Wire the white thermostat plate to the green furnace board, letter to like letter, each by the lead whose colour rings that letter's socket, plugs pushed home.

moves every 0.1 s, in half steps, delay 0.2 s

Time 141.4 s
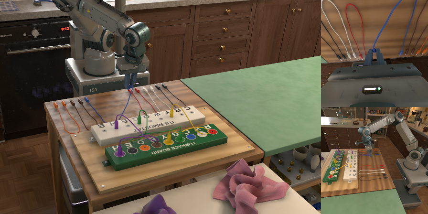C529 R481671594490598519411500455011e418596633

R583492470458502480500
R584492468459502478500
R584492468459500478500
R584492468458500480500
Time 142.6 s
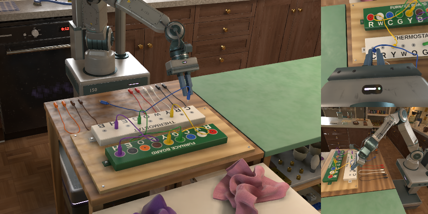C529 R535669575525582449411500455011e443591635

hold
R499504497
hold
hold
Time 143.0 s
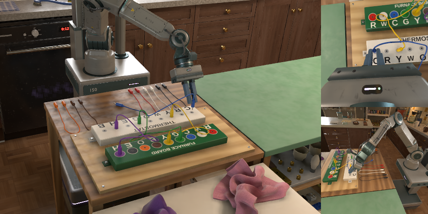C529 R538674573525582449411500455011e446595630

hold
hold
R498504499
R496508499
R496510499
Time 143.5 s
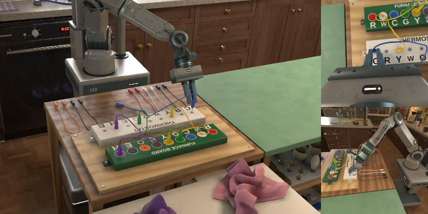C529 R538674573525582449410500455011e446595630

R498510499e495512490
R500512500e492516485
R500512500e494516486
R500514500e497512489
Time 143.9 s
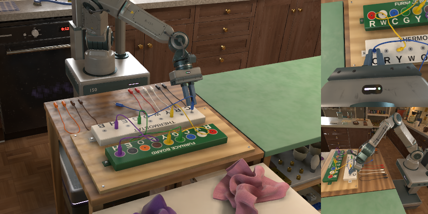C529 R538676573525582449411500455011e445598628

R499516497
R499516497
R498516499
R498518499
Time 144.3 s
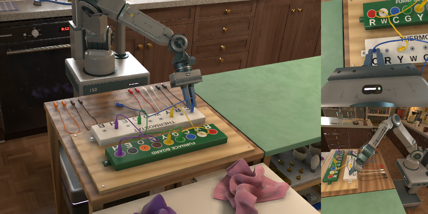C529 R538678573526582449411500455011e444599627

R499522497
R499526497
R499526497
R501502498502500501500
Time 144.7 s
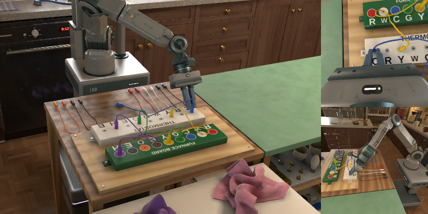C529 R538680573526581448411500455011e445600627

hold
hold
hold
hold
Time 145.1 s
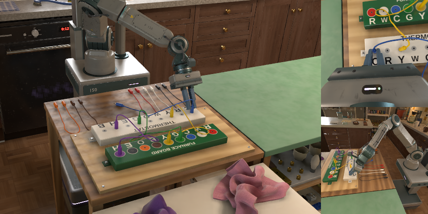C529 R538680573526582448411500455011e444600627

hold
R498498499
R498494499
hold
R498494499499502502500
hold
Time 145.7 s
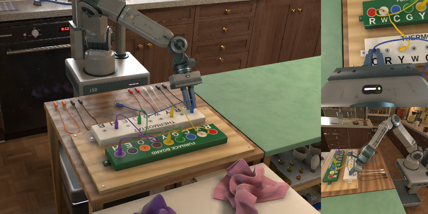C529 R538680573526582449411500455011e444600627

hold
R500498500500500500500
hold
hold
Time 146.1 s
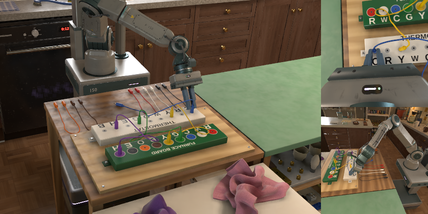C529 R538680573525582449410500456011e445600626

hold
R500500500
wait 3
R500500500500500500511
hold
hold
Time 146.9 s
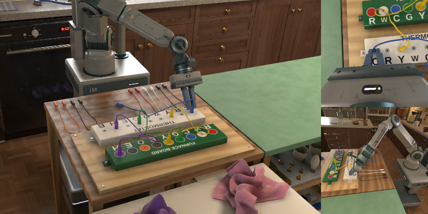C529 R538680573525582449410500456022e445600626

R496486507
R488466517498500499500
R480450531501498503500
R473442540506494506500
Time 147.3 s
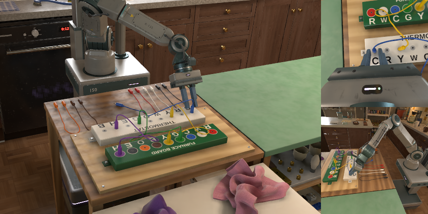C529 R537678573525582449410500456022e445599627

R460448540512488514500
R447464535522480524500
R436484528526476529500
R428502521528474530500
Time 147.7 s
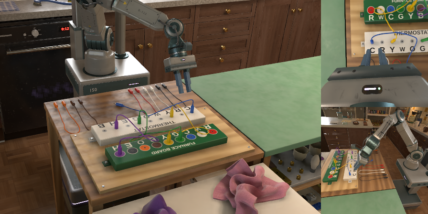C529 R530666582522587455414496450022e438592633

R425512518528474530500
R422518513530474533500
R423520511528476532500
R424522514528476532500
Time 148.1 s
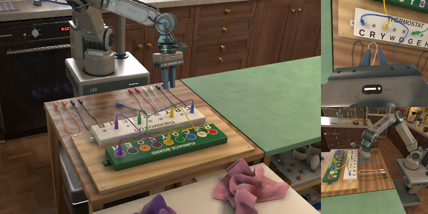C529 R515667586507597476426489433022e430595631

R424520514528474532500
R425520512528474532500
R425520512528476532500
R425518512528476532500
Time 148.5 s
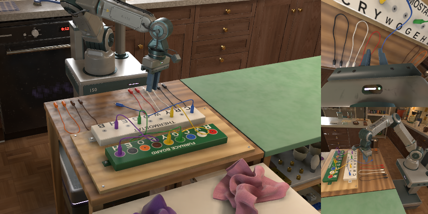C529 R496671589484599498446489417022e427600627

R427518512526476531500
R427518512526476531500
R433518512521480526500
R444514510515486518500
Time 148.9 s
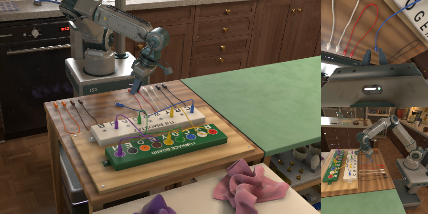C529 R482675591464593510461495408022e427603624

R462508507508492509500
hold
hold
hold
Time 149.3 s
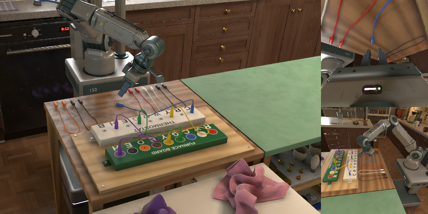C529 R472678593453587515471500404022e424605623

hold
R497508503504504514500
R496518505510508526500
R498524506514510530500
R496524505512510529500
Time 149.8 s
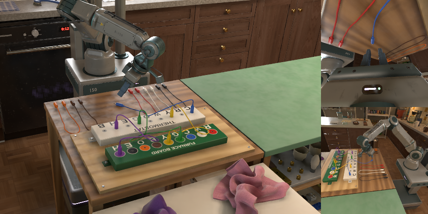C529 R471678593450585516469500405022e426606622

R494524506511510531500
R496524505511510531500e552532481
R497526503509508526500e554518490
R497526503507506519500e549510497
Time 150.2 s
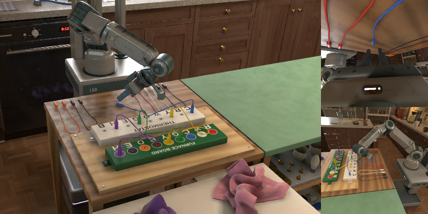C529 R471683594434570528462501407022e436614616

R497526501505504510500e530510497
R499522502
R499514502
hold
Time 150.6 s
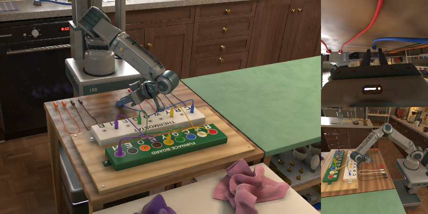C529 R470689595426557535457500410022e446617615

R500502500
hold
hold
R500502500498500499478
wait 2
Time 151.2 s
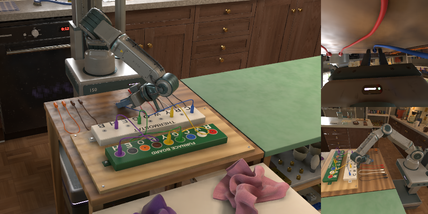C529 R470690595426557535457500410022e446618614

hold
R499490497
R499466497e502476513
R504444499493504496500e500454525
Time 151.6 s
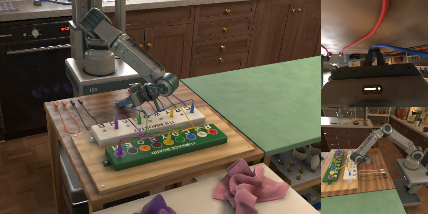C529 R470690595426557535457500410011e446618615

R513436498480514490500e492444533
R524440491469520484500e487446534
R534448486466522481500e492454533
R545460483466524481500e500464527
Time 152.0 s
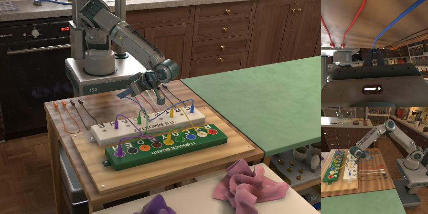C529 R472679594431564534451493413011e446609619

R553470479466524483500
R557478478466524483500e504482514
R559480479464524482500e496492507
R559482479464524480500
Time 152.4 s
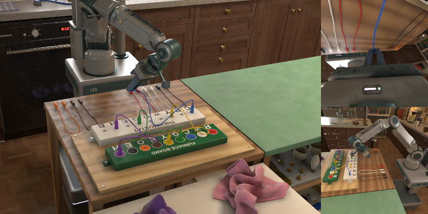C529 R482671590447581525435480427011e445601625

R560484477466522481500
R560482477466522483500e506486513
R560482477464524482500e500492506
R560482477464524480500
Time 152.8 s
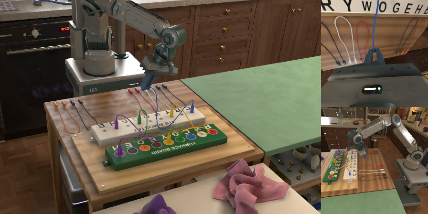C529 R495667585462592511420474446011e446599627

R558482476464522480500
R559482479464522482500e506494506
R559482479466524483500e508498502
R558484476466524481500
